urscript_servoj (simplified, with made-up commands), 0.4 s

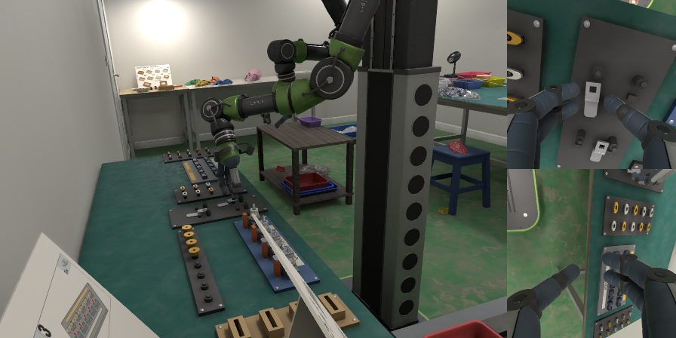R joints -10 -46 143 0 -108 2, 224 -199 189, 47 7 -88, 87 12 48, 26, tips 0 -22 145, 12 21 147, -12 21 147. L joints -38 15 66 -27 -107 -48, 444 -7 38, 0 -4 -100, -11 99 -4, 28, tips 0 23 145, 12 -22 147, -12 -22 147. Torso joints 771. Base. Camera 706 1007 450, -30 -90 -31, -94 33 -6
right: servoj([-0.1683, -0.8043, 2.4900, 0.0074, -1.8851, 0.0336])
right: rq_move(203)
right: set_thumb([0.000, -0.022, 0.145])
right: set_index([0.012, 0.021, 0.147])
right: set_middle([-0.012, 0.021, 0.147])
left: servoj([-0.6600, 0.2699, 1.1488, -0.4774, -1.8746, -0.8417])
left: rq_move(199)
left: set_thumb([0.000, 0.023, 0.145])
left: set_index([0.012, -0.022, 0.147])
left: set_middle([-0.012, -0.022, 0.147])
set_torso([0.771])
set_base([0.000, 0.000, 0.0000])

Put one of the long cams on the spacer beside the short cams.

right: set_index([0.012, 0.020, 0.147])
left: servoj([-0.6622, 0.2893, 1.0573, -0.4673, -1.8115, -0.8061])
set_base([0.000, 0.000, -0.0001])
